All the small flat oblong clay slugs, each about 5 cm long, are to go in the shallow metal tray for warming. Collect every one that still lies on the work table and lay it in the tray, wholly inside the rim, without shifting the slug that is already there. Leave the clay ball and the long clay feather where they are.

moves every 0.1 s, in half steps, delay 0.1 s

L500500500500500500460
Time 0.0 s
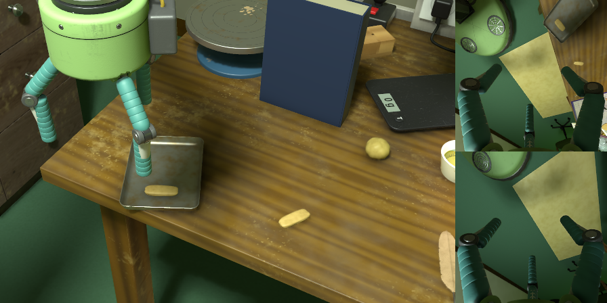C543 R478587266500600500540500591102e432541215 L476593354500600500541500591102e433536409

L514512506500500500460
L536530516500502500460
L561550529500504500465
L579564537500504500500
L588570542500506500500
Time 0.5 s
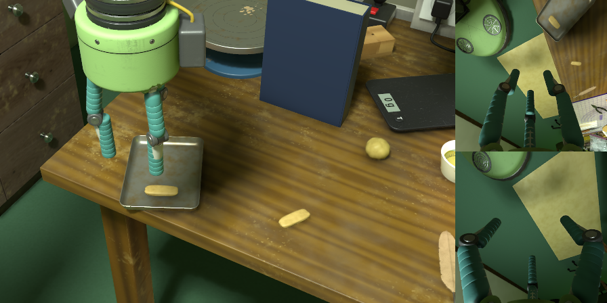C543 R478587266500600500540500591102e432541215 L483599357500600500542500591045e435539409

L590574543
L590574543501506499500
L590576543
L588576542500506497500
L587576540501506499500
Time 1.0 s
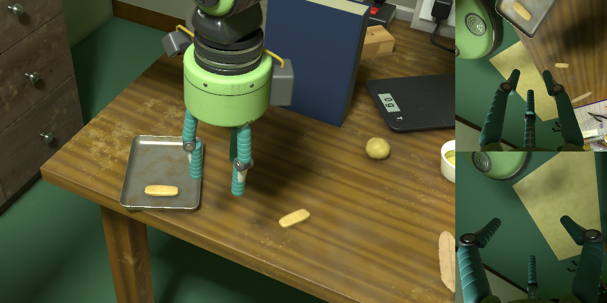C543 R478587266500600500540500591102e432541215 L504616367499600500545501589045e445561407

L580572538501506499500
L572566532501504499500
L561558529501504499500
L551552524
L536538516
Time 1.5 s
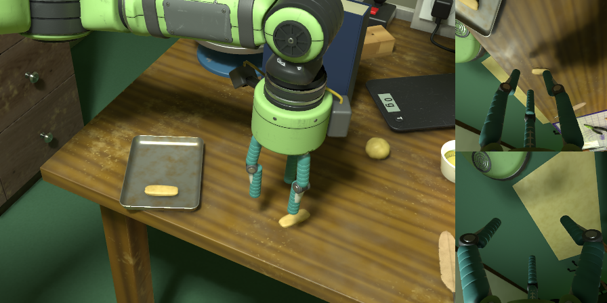C543 R478587266500600500540500591102e432541215 L521632375499600499549501587045e454580397

L522522510
L511508503500502497500
hold
hold
hold
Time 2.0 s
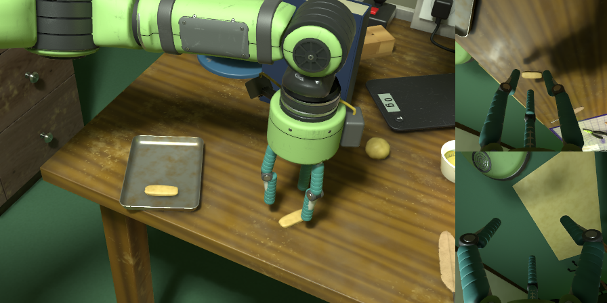C543 R478587266500600500540500591102e432541215 L524636377500600500550501587045e457583393

L503514500501500499500
L503528500
L503536500
L503532500
L503522500
L503514500
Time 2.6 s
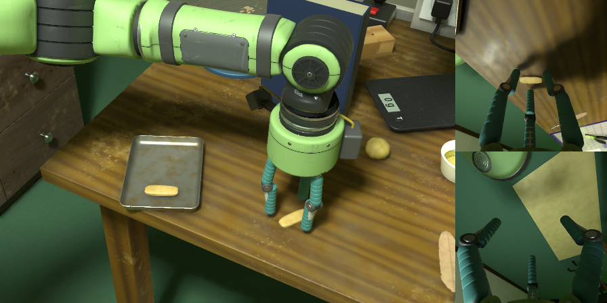C543 R478587266500600500540500591102e432541215 L525641377500600500550500587045e457585392

hold
L500502500
hold
hold
L500500500500502500474
hold
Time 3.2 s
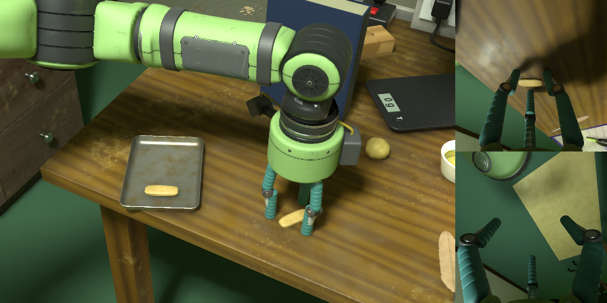C543 R478587266500600500540500591102e432541215 L525643377500600500550500587045e457586392

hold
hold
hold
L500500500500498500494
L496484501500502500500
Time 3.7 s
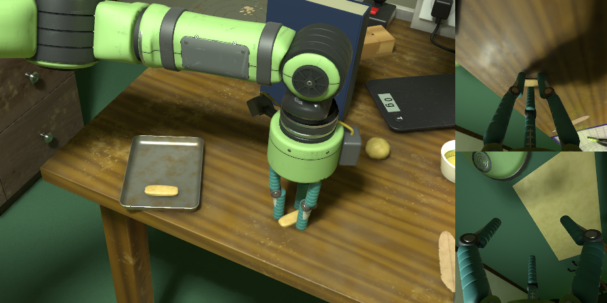C543 R478587266500600500540500591102e432541215 L525643377500600500551500586024e457586392

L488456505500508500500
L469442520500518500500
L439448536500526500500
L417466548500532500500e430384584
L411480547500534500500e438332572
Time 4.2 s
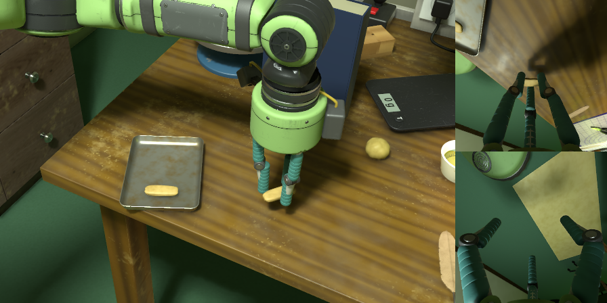C543 R478587266500600500540500591102e432541215 L518634381501600501561499580026e452580399

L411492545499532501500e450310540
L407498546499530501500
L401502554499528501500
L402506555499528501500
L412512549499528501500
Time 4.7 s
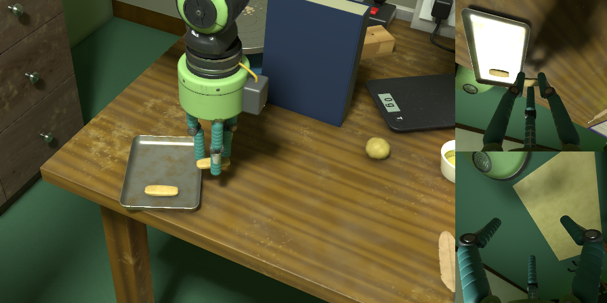C543 R478587266500600500540500591102e432541215 L496633393501600501579499562026e439541408

L430520541500524503500
L444526531501520501500
L465524521501514501500
L482514510500508500500
L494506503
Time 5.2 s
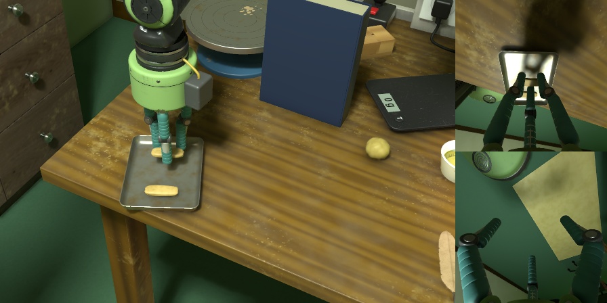C543 R478587266500600500540500591102e432541215 L483637400501600500588499548024e432532407

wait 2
L500500500
hold
L500502500
L500512500
L500524500
L500526500501500501500
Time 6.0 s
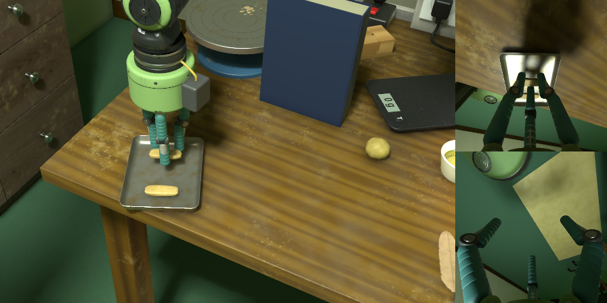C543 R478587266500600500540500591102e432541215 L482638400501600500588500547024e433532408

L501518501
L500508500
hold
hold
hold
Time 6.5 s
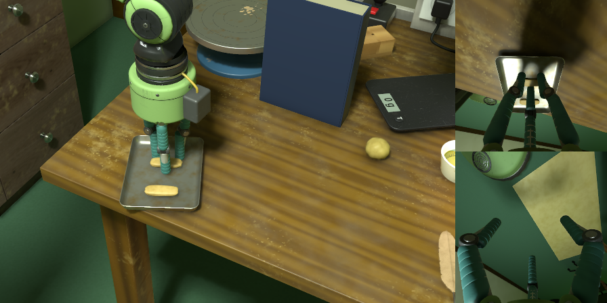C543 R478587266500600500540500591102e432541215 L482642400500600500588500547024e434535408

L501500501499500501517
hold
L500500500
hold
L499496499
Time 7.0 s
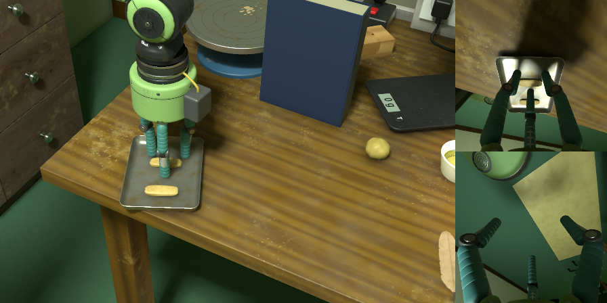C543 R478587266500600500540500591102e432541215 L482642401499600500588501547041e434535408

L501474501
L501446501
L504420504
L503408506
L502410509
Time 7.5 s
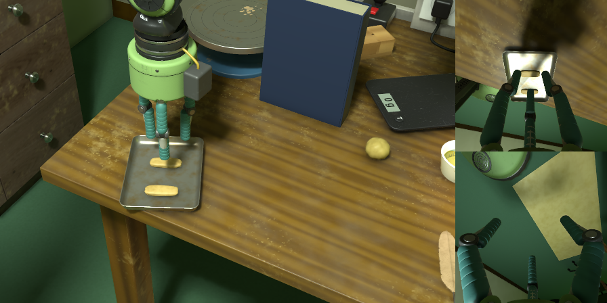C543 R478587266500600500540500591102e432541215 L483632401500600500588500547041e431530407

L502418509500500500500
L504430507
L504442507e484474491
L503464506
L501484501
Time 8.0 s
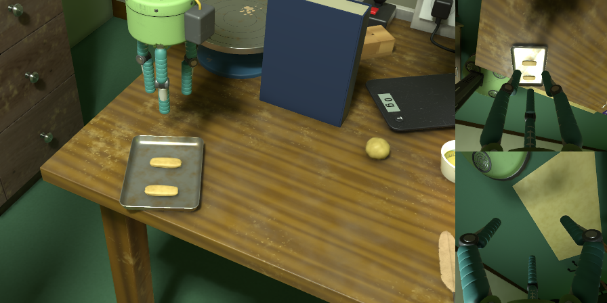C543 R478587266500600500540500591102e432541215 L483615403500600500588500547041e424522405

hold
hold
hold
hold
hold
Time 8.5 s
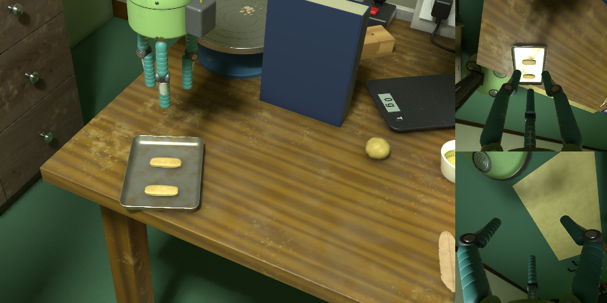C543 R478587266500600500540500591102e432541215 L484613403500600500588500547041e423521405

hold
hold
hold
hold
hold
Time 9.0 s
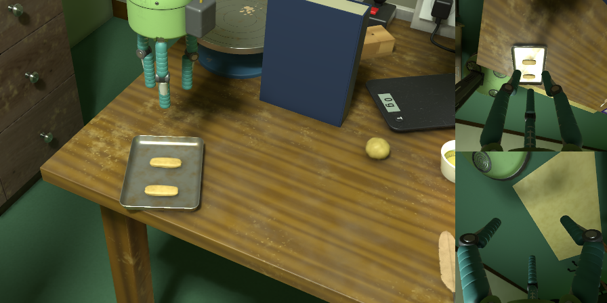C543 R478587266500600500540500591102e432541215 L483614403500600500588500547041e423521405

done
